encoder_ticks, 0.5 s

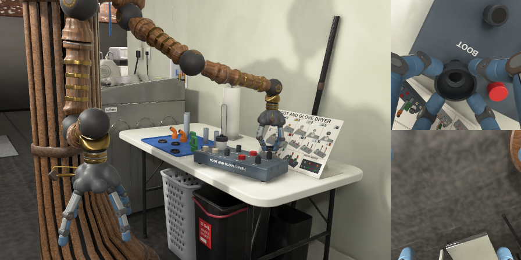R joints 5 -5 50 112 5 -109 -119, 301 -601 91, 0 0 -100, 42 91 0, 195, tips 0 -110 179, 109 0 179, 0 109 179, -109 0 179. L joints -35 63 93 67 -66 -77 10, 781 243 133, 0 0 -100, -71 -71 0, 51, tips 0 35 178, 36 0 178, 0 -36 178, -35 0 178. Torso joints 493. Base. Camera 720 -1440 547, -17 96 -20, 98 18 2
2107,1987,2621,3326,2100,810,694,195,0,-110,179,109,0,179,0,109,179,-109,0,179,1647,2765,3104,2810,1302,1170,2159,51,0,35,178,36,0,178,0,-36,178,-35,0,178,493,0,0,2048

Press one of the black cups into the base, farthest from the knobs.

2107,1987,2621,3326,2100,810,694,195,0,-110,179,109,0,179,0,109,179,-109,0,179,1650,2772,3115,2810,1292,1177,2154,37,0,29,175,26,1,174,0,-26,174,-24,0,174,494,0,0,2048
